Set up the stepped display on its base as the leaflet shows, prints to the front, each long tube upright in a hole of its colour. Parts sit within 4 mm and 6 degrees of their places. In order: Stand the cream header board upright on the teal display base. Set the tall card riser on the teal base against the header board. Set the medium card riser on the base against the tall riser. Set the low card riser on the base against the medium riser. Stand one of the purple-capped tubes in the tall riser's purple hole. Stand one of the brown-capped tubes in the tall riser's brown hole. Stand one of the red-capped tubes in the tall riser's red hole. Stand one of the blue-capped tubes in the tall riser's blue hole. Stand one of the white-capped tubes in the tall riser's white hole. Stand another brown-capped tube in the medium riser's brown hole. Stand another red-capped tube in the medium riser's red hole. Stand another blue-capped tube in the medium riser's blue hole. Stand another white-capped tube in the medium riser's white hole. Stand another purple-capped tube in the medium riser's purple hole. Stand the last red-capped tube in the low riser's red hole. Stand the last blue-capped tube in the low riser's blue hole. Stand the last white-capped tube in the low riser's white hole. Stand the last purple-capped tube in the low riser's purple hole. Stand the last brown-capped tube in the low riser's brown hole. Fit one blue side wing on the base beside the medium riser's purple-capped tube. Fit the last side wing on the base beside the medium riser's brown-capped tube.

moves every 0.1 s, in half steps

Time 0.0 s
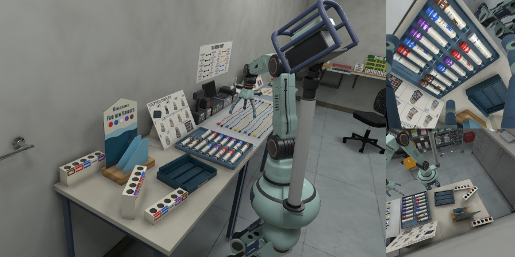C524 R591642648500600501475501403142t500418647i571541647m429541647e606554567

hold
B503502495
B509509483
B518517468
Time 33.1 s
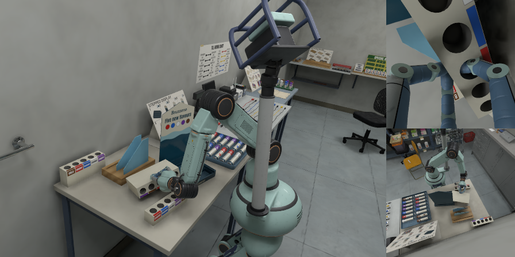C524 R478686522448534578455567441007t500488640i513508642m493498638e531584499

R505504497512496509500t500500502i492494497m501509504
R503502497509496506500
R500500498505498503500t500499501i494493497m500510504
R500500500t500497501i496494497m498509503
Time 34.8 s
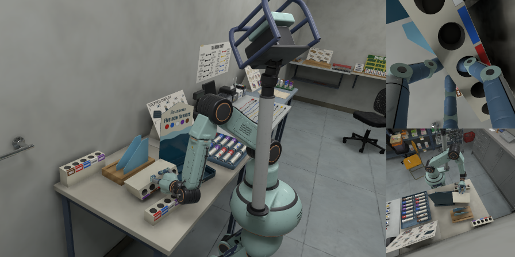C524 R479687522445528579453568444018t500481645i513508648m485509645e530588496

R500496500497502497500
R498490500494504492500
R496480501487506487500
R491472502481506483500
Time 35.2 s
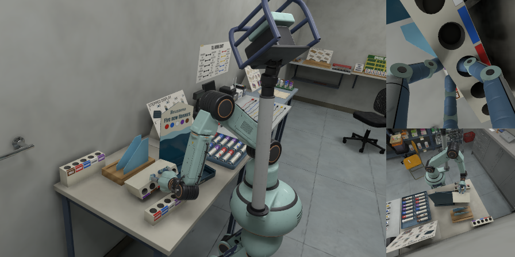C524 R478685522449535579456568441018t500481645i513508648m485509645e532583498

R491468502477506478500
R491468502475508475500
R486470505475508477500
R484472506477508478500
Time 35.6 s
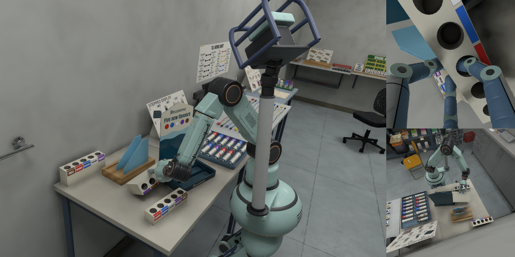C524 R476678522461556573464563432018t500481646i513508648m485509645e539572508

R483474510477508476500
R483476510475508475500
R482476514475508477500
R479476518475508477500
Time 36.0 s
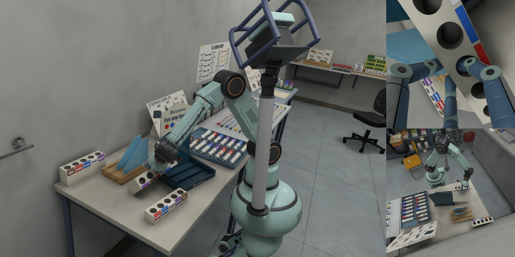C524 R473673524477574563470556423018t500481646i513508648m485509645e542568517

R479482520477508478500
R476482521477508478500
R476484521475508475500
R475486519475506477500
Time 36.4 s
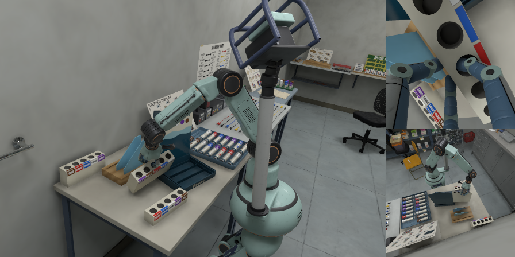C524 R468670528495587549474546415018t500481646i513508648m485509645e540568523

R474488514474506481500
R475490508471506483500
R474494504469506482500
R473496502469504484500
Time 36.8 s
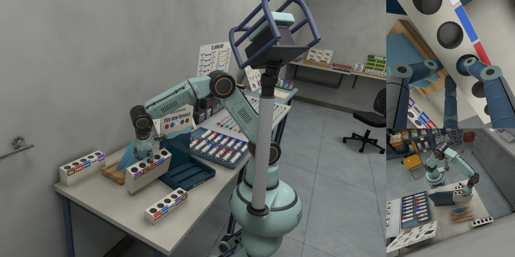C524 R463668529510595529476530408018t500481646i513508648m485509645e534573528

R473498500470504487500
R476500496472504487500
R482508489477502492500
R488516483484502498500
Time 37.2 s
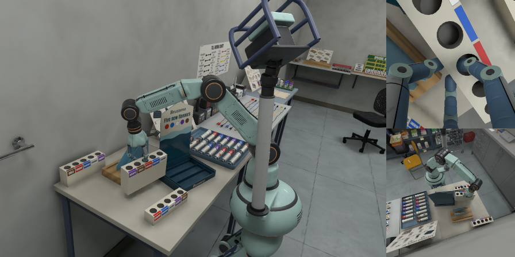C524 R458668528519598509476513404018t500481646i513508648m485509645e528579531

R495520478489502503500
R500522475492500506500
R501520478494500507500
R500516482495500505500
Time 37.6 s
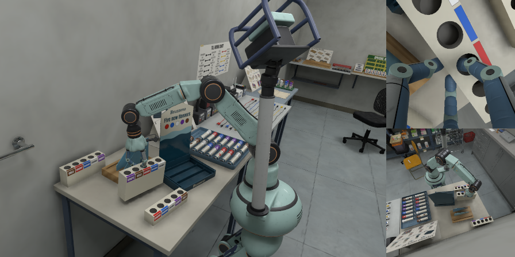C524 R458673522516599502475506403018t500481645i513508648m485509645e527579531

R498510489497500503500
R499506494
R500502498
R500500500
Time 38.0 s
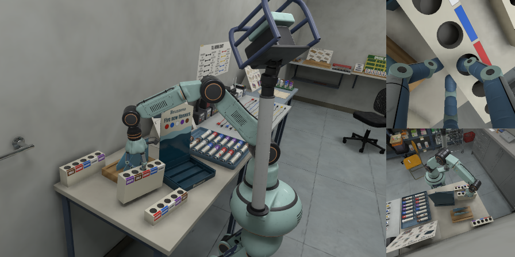C524 R457675521515599501475505403018t500481645i513508648m485509645e527579530

hold
hold
R500504500498500500500
R498508500499500498500
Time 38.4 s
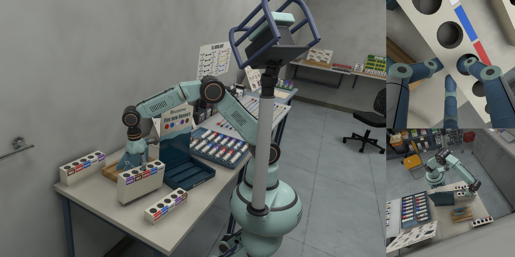C524 R457675521515599500475504403018t500481645i513508648m485509645e527579531

R498516500499500494500
R498522500498500489500
R500522500498500491500
R500520500499500496500
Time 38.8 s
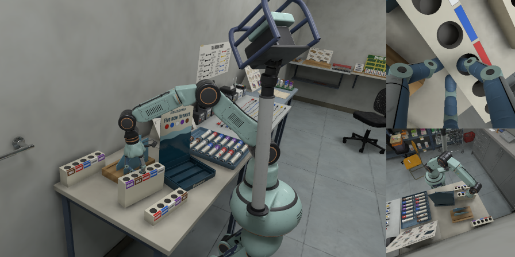C524 R457680521521598500476505403018t500481645i513508648m485509645e523584530

R500514500
R500508500
R500504500
hold
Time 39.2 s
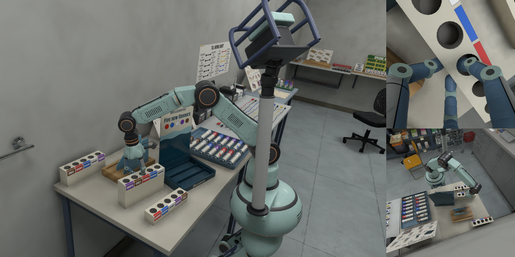C524 R457681521521598500476505403019t500481645i514508649m485509645e523585530

hold
Ri496498498m503500499
Ri499499500m501500500
Rt500499500i501501500m499501500
Rt500498500i501501500m498501500
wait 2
Rt500497500i503502499m497502500
Rt500497500
Rm499501500
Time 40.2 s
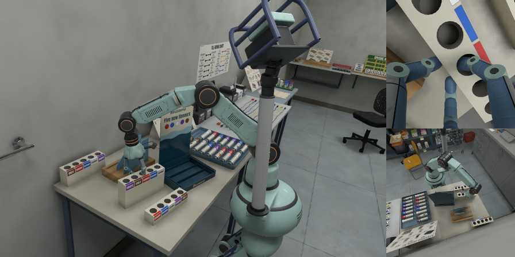C524 R457681520521598500476505403026t500477645i517510647m482511645e523585530

Rt500500501i506503500m499500501
Rt500500501m499501502
Ri503502500m498501502
Ri501501499
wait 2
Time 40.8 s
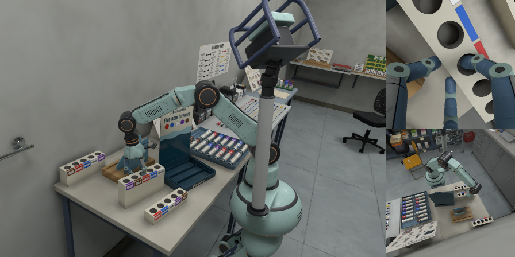C524 R457681521521598500476505403031t500477646i521512647m480512647e523585530

R500492500t500502499i497498499m503498499
R500482500t500507497i491494496m509495496
R500470500500502500500t500512495i484491492m515491492
R502462499501508502500t500500501i500500501m499500501
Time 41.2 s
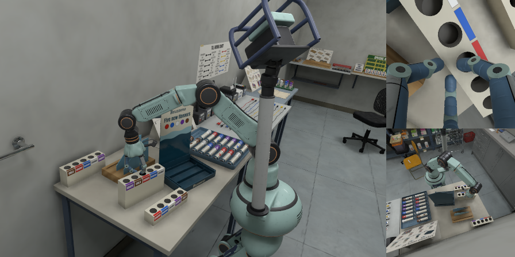C524 R457678521521598500475505403015t500483644i513507643m487507643e524583530

R508466494504522507500t500499501i500500501m500500501
R513476489505536512500t500494504i508505505m492505505
R518486486507548514500
R521492482508554516500t500498501
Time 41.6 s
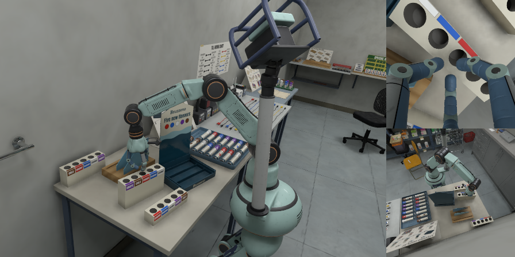C524 R460672519513599499451505413023t500480647i516510646m484509646e530576530

R521494482508556518500
R519494482508558518500i501500500
R519496482510556519500
R519496482508554518500
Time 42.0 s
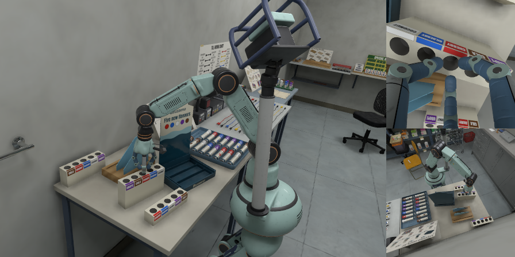C524 R464671515499600503418501442025t500479646i518510647m482510647e539568529

R516496485506548516500
R515496489505540512500
R510498492504526507500
R503498495503516505500
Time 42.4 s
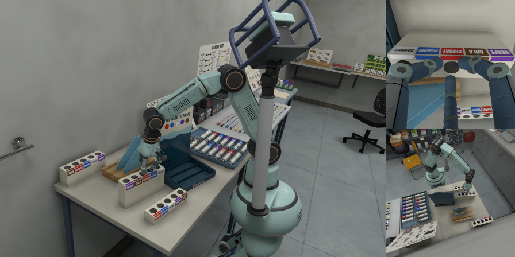C524 R467670512491599508405494468025t500479646i518510646m482510647e544565528

R501500496501508502500
hold
hold
R500504500
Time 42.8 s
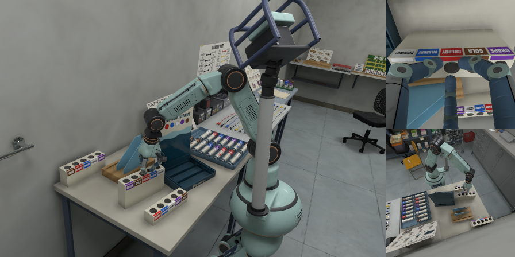C524 R467670512490599509404493472025t500479646i518510646m482510647e545565527

R500508500
R500516498
R500524498500502500500
R500528498
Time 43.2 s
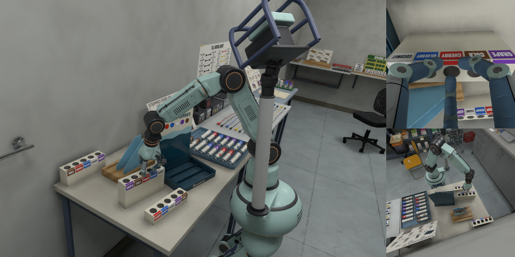C524 R467674511490599509404493472025t500479646i518510646m482510647e543566527

R502530500
R502528500
R500522500
R500514500
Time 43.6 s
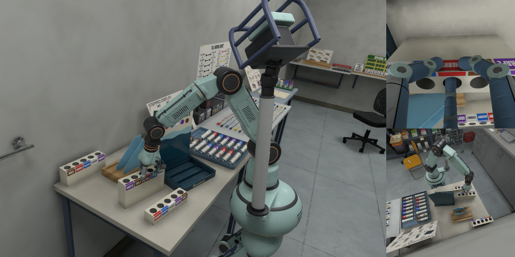C524 R467680511490599509404493473025t500479646i518510646m482510647e541568526

R500508500
R500504500
hold
hold
hold
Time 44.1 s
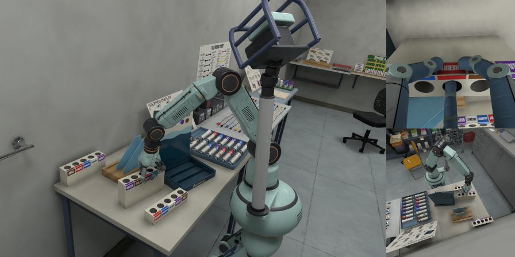C524 R467681511490599509404493473025t500479646i518510646m482510647e540568526

Rm508495500
hold
Rm509495499
Rm510494497
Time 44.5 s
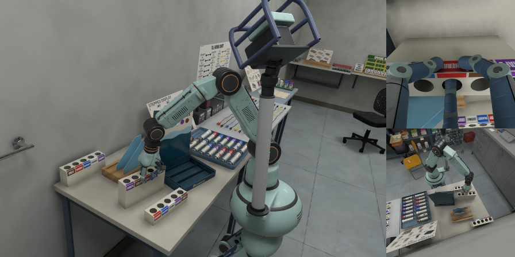C524 R467681511490599509404493473021t500479646i519510647m488507648e540568526

Rm511494497
Rm511494496
Rm511494496
Ri498502500
Ri497502500
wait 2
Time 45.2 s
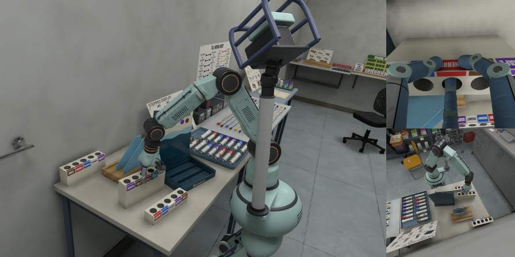C524 R467681511490599509404493473021t500478647i520509647m490505649e540568526

R500492500
R500480500
R503462503
R508446508
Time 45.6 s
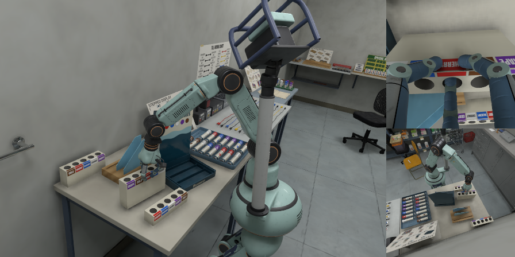C524 R467676512490599509404493473021t500478647i520509647m490506649e543566527

R525438525500502502500
R541436543501504502500
R554442558501506502500
R560452566502506500500
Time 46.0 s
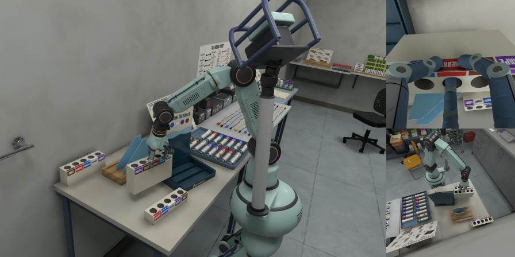C524 R475663521488599510404491475021t500478647i520509647m490506649e556558532

R561468570502504500500
R562482575502504500500
R563498579
R564510583
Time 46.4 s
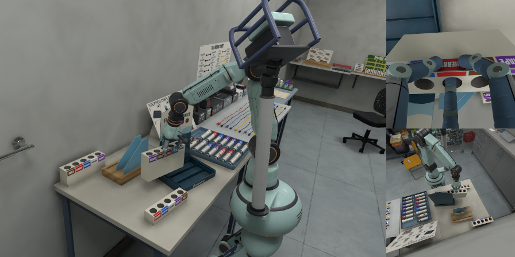C524 R489659537487599511403490478021t500478647i520509647m490506649e571553537

R562518583500502500500
R561522580
R554522575
R548522567
